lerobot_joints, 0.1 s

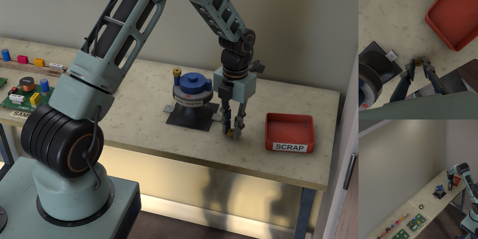R joints 21 47 -3 97 4 36 -4, 504 -207 31, -1 0 -100, -37 -93 1, 23. Torso joints 377. Base. Camera -527 -402 944, 72 24 -64, 30 -95 -2
{"j1.pos": 20.8, "j2.pos": 46.7, "j3.pos": -3.5, "j4.pos": 97.3, "j5.pos": 3.6, "j6.pos": 36.5, "j7.pos": -4.4, "grip.pos": 16, "t1.pos": 376.6, "forward.pos": 0.0, "left.pos": 0.0, "turn_left.pos": 0.0}

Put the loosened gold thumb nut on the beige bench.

{"j1.pos": 20.8, "j2.pos": 46.9, "j3.pos": -3.5, "j4.pos": 97.2, "j5.pos": 3.5, "j6.pos": 36.3, "j7.pos": -4.5, "grip.pos": 11, "t1.pos": 376.6, "forward.pos": 0.0, "left.pos": 0.0, "turn_left.pos": 0.0}
